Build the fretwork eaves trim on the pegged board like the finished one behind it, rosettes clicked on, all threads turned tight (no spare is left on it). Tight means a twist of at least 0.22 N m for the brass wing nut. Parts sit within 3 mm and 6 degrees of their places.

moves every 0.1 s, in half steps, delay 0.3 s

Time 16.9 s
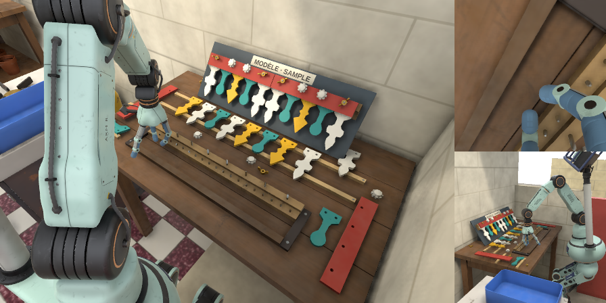C546 R434658415495600493560508580075t500405640i517510648m482510648e442536357

hold
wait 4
R497488503500504500500
R489478509499512499500
R466482523497530497500
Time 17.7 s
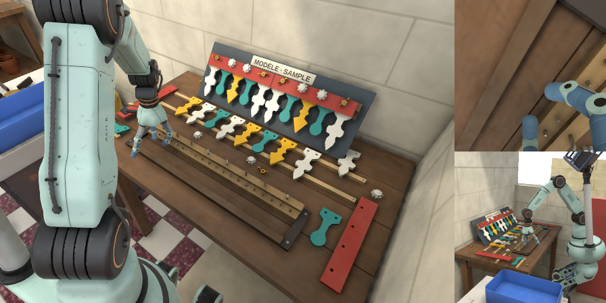C546 R434658415495600493560508580083t500405640i522513647m477513647e442536357

R445494538494552494500
R424500554493572493500
R408502564490586493500
R404502568489594494500
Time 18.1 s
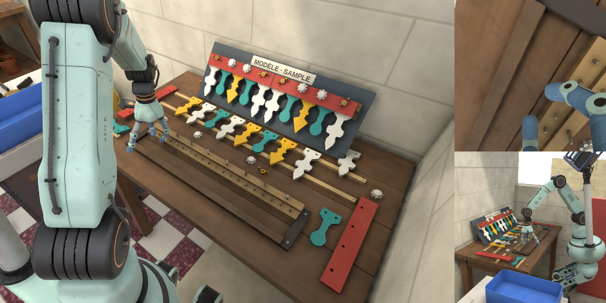C546 R430655417495600493569508572083t500405640i522513647m477513647e440536357

R403502570487598496500
R403500570487598499500
R407502565490592501500
R418502557492580503500
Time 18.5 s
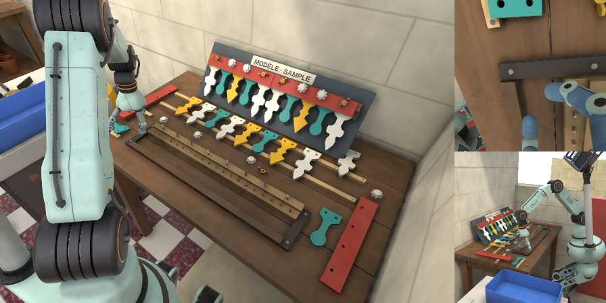C546 R411655431495599488598507517083t500405640i523513647m477513647e432545368

R434502547493566504500
R459508530496544504500
R479514516499524501500
R493510507
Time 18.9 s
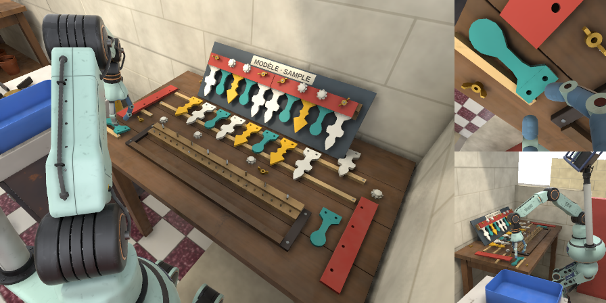C546 R391655445486598486587505451083t500405640i523513647m477513647e423559378

hold
hold
hold
R501518501
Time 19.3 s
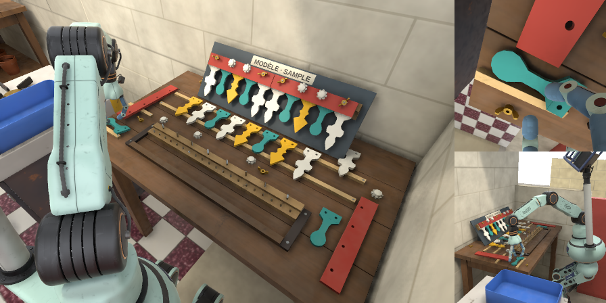C546 R385657449481597487574505433083t500405640i523513647m477513647e420564381

R501536501501498501500
R501544501
R503536500
R501520501
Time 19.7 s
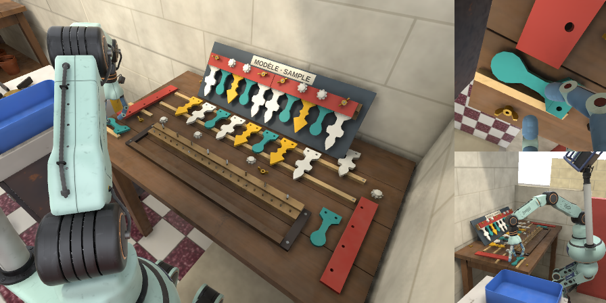C546 R385658449481597487574505433083t500405640i523513647m477513647e420565381

R500506500
Ri501500500
Ri502501500m498501500
Ri492495500m508496500
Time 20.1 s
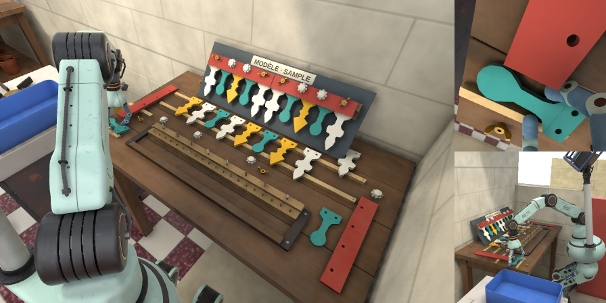C546 R385665450481597488574506434082t500405640i522513647m478513647e420568383

Ri492495501m508495501
Rm507496501
Ri496498501
Rm503499500
R500502500m504498500
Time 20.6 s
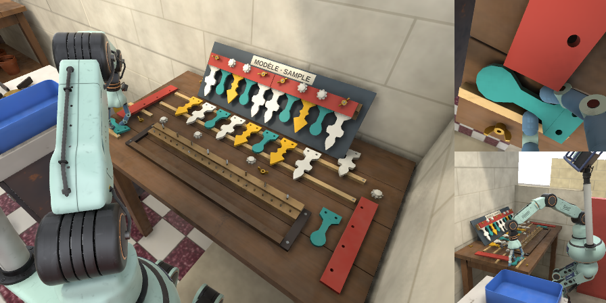C546 R385666449481597488574506434073t500405640i517509647m483510647e420568383

Rm506498500
Rm506498500
Ri499500500
hold
Rm505499498
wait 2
R500490500i499500500
R500474500
R500456500
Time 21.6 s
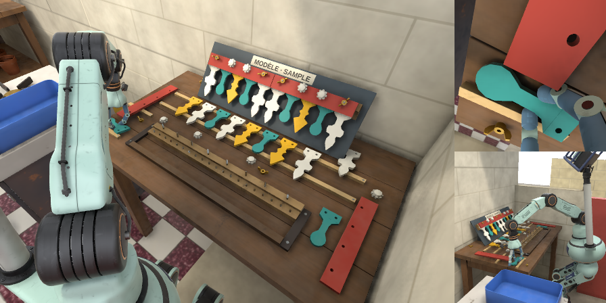C546 R385665449481597488574506434071t500405640i516508648m485508650e420568383

R501446501i497499499
R508444494500492500500m503500499
R517448489501482499500
R528466480504474499500
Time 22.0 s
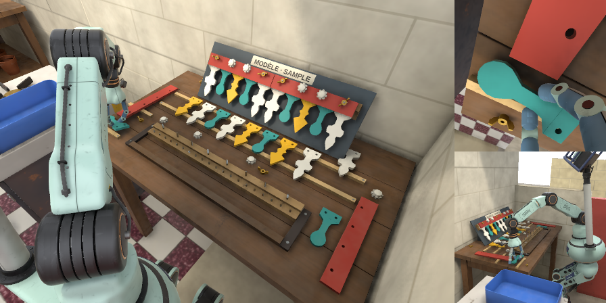C546 R385660449481597488574506434071t500405640i517509649m486507649e421565381

R535488476504466499500i497499499
R538498473504464499500
R535502473504464499500
R535500473504464499500
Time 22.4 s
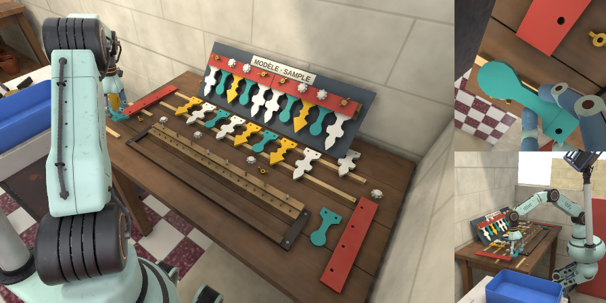C546 R389650447483598487582507443071t500405640i517508649m486507649e423558377

R538500473504462499500
R540500472504464499500
R538500473504464499500
R538498473506462500500
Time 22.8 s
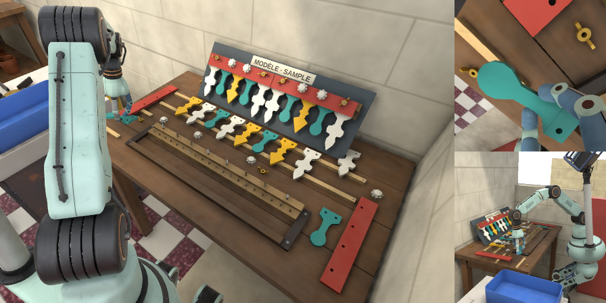C546 R397650441488598487594508468071t500405640i518508649m486507649e426552374

R537500474504464501500
R540500472504464501500
R540500472504464501500
R537498472504464501500
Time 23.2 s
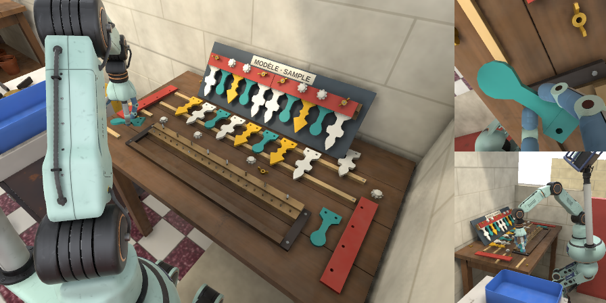C546 R406650435492599488600508496071t500405640i518508649m486507649e430547369

R538498473504464501500
R538500473504462501500
R538500473504462501500
R538500473503464503500
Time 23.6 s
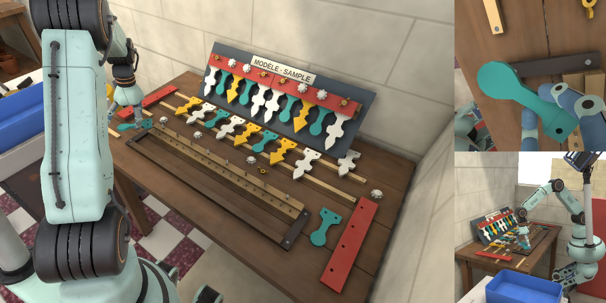C546 R414650429494599490597509524071t500405640i518508649m486507649e434542364

R538500473503464503500
R538500473503464503500
R538502473503464503500
R537518474503466503500
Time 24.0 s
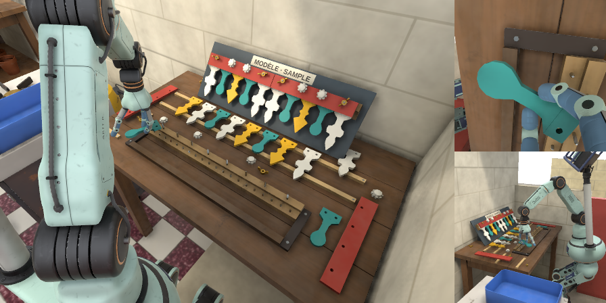C546 R424650422495599491584509553071t500405640i518508649m486507649e438536358

R532532476503468503500
R521538484501480504500
R510536493501490501500
R503522497
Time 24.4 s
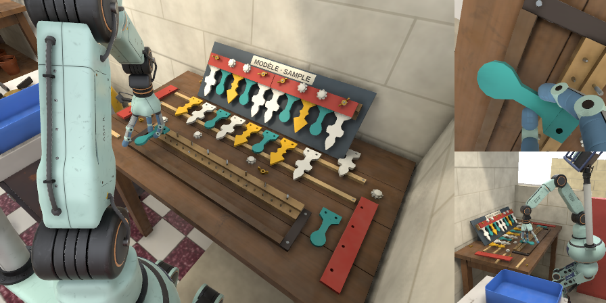C546 R431652417495600493569509572071t500405640i518508649m486508649e441534356

hold
hold
hold
R501502501501500504500
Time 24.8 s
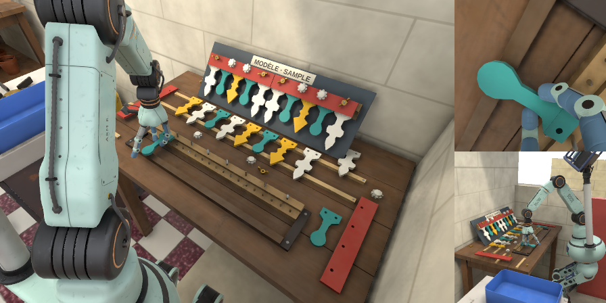C546 R434659415494600493560509579071t500405640i518508649m486508649e442536358

R503504503503500508500
R504508504501500510500
R503512503503500508500
R501514501
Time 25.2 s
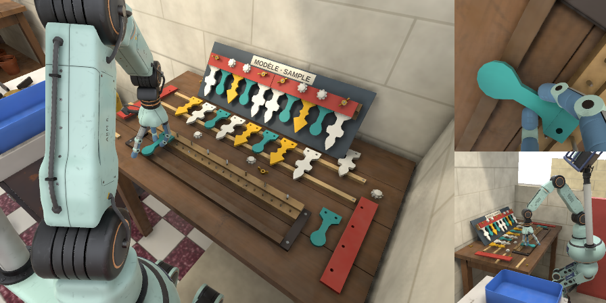C546 R434659415492599494560510579071t500405640i518508649m486508649e443536358

R500514500
hold
hold
R501500499
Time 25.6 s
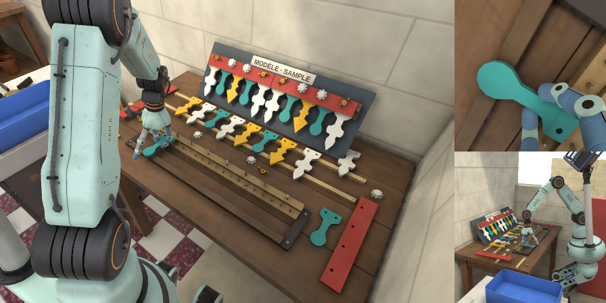C546 R434662415488599495560511579071t500405640i518508649m486508649e444537359

hold
Ri508504500m491505500
Ri509505500
R500500500499500501500i509505499m492504499
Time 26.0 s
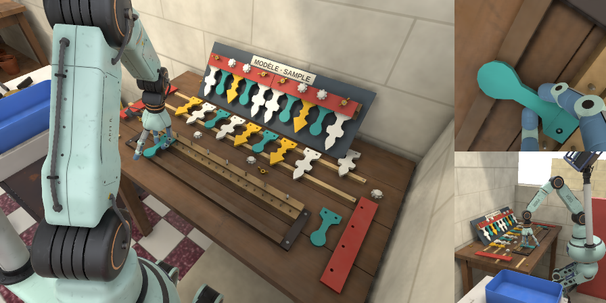C546 R434663415488599495560511579071t500405640i518508649m486508649e444538359

Ri505504499m493504499
Ri501502499m497502499
Ri499501499m498502499
Ri498500499
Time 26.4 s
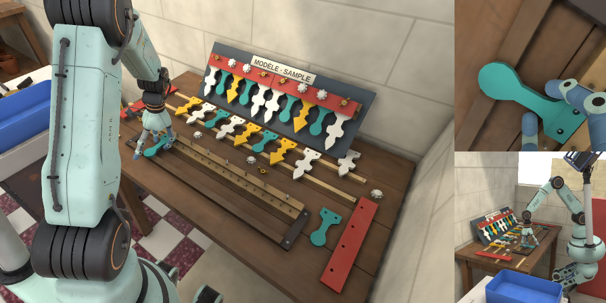C546 R434663415487599495560512579083t500405640i526513648m478512649e444538359

hold
Rm500500499
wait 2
R500484500t500523506i505503500m494503500
R501468499t500525506
R511468491t500523504
R528476480501500499500t500522501
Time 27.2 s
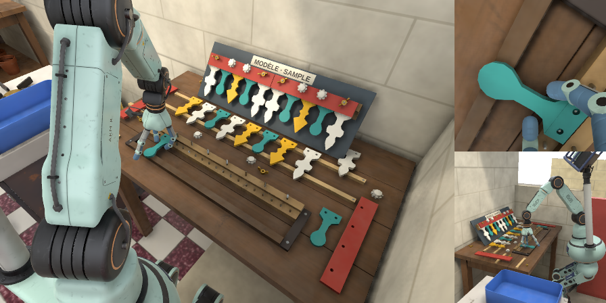C546 R434663415487599495560512579085t500405640i525514647m476514647e444538359

R559488460t500521500
R583496442500500497500t500518500
R600498430500500497500t500513500
R606498425500500497500t500512500
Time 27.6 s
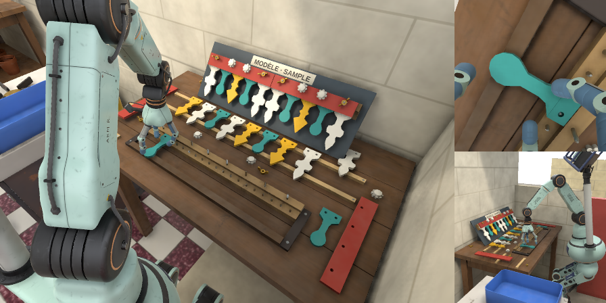C546 R437657413487599495560511579073t500435647i529517647m470517647e445534354

R612500422501500496500t500512500
R607500423t500503499i496498499m504498499
R606500425499500496500t500509497i486492495m514492495
R609500425500500494500t500504500i501501500m500501500
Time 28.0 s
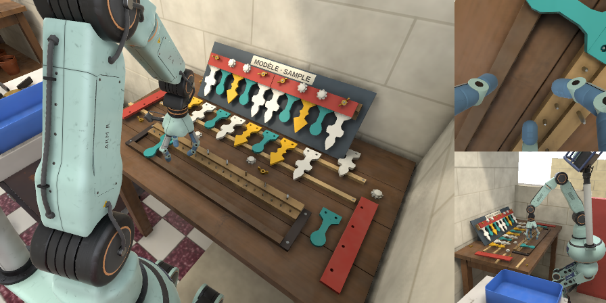C546 R458656399489599496560510579059t500456647i530517647m470517647e452529345

R613500423
R612500422500500494500t500500501
R609500425m496502501
R612500422
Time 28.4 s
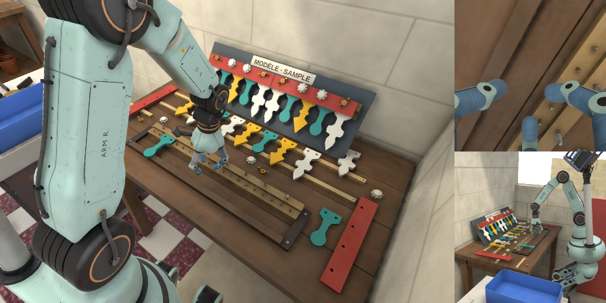C546 R482656382491600497560508580041t500466645i522512645m478513644e458527338

R609502425501500496500
R609502425
R609502425500502494500
R613500423
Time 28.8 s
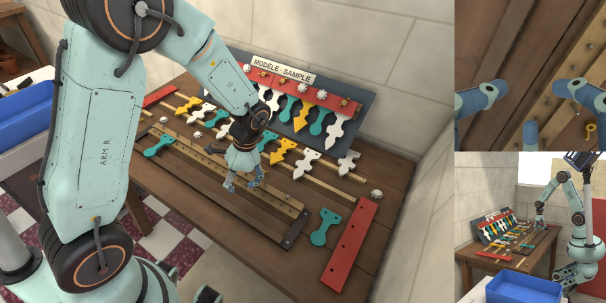C546 R506656365493600498560506580053t500466647i530517647m471517647e466527333

R612500422499500496500
R609502425500500494500
R600502430
R588502440
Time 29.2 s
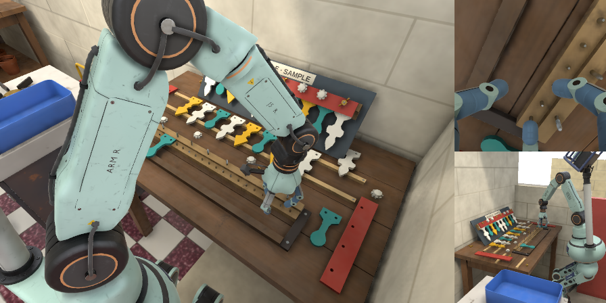C546 R530656348495600499561503579053t500466647i530517647m470517647e477531329

R556510460500500497500
R530516479
R510510493
hold
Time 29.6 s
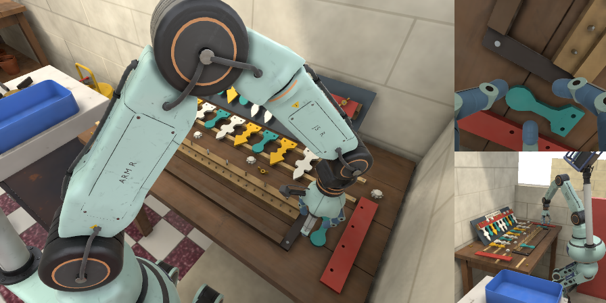C546 R551656333497600500561502579053t500466647i530517647m470517647e489536324

hold
hold
R500510500500498497500
R499520499
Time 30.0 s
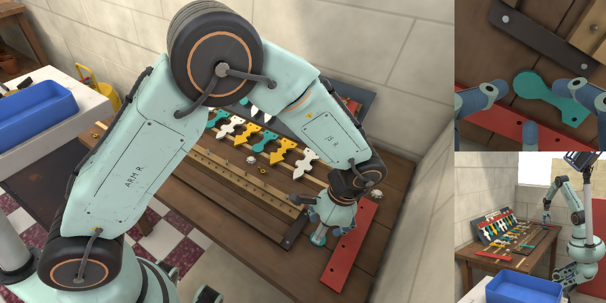C546 R555658330498600500561501579053t500466647i530517647m470517647e492538323

R496532496501498499500
R497540497503498497500
R500536497
R499524499
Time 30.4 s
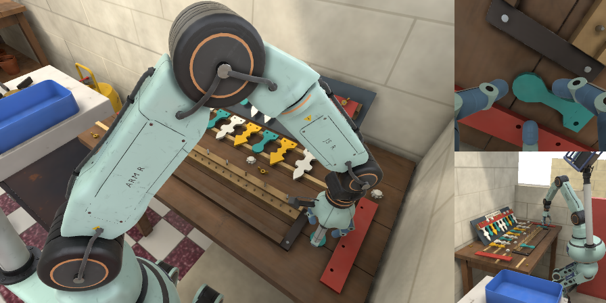C546 R555661330499600500560500580053t500466647i530517647m470517647e492539323

R499512499
hold
hold
Rt500505500i495497500m504498500
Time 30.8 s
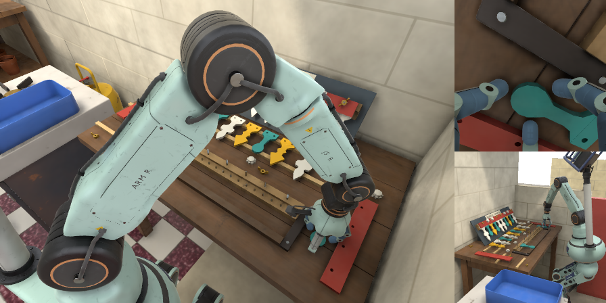C546 R555667329500600501560499580053t500466646i530517647m470517646e496542324

hold
hold
Rt500505500i495497500m504498500
Ri495497500m504498500
Rt500505500m504498500
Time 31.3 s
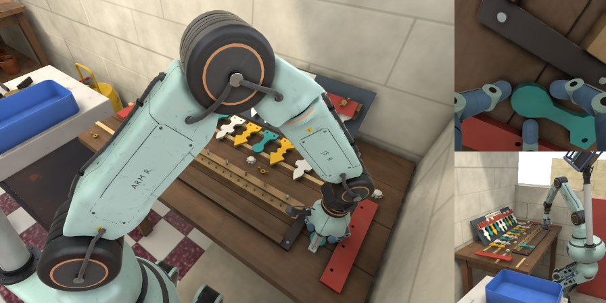C546 R555667329501600501560499580046t500470646i527516647m472516646e495542324

Rt500505500i495497500m504497500
Rt500501500i499499500m500499500
Rt500504498i494496497m505497498
Rt500507497i490494495m509495496
Rt500509497i488493495m511494496
